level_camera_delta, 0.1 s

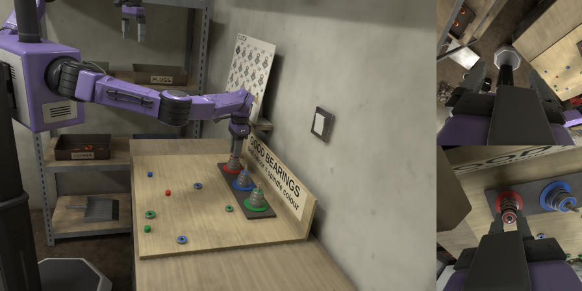R 123 516 1132, 1 100 0, 27 0 -96, 30. L -349 165 1439, 0 100 0, 78 0 -63, 94. Base. Camera 1481, 4 40 91, 99 -11 0

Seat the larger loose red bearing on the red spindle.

R499502500500500501514 L500500500
